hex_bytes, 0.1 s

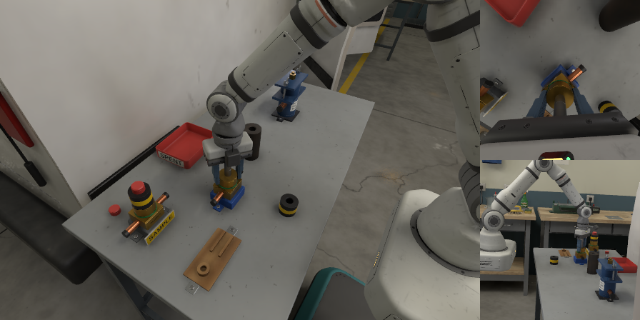R -15 503 475, 0 100 0, 93 0 36, 49. Base. Camera 1387, 2 68 73, 100 -3 0

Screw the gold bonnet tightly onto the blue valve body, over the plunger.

8008008008017FFA8FA4A800800800
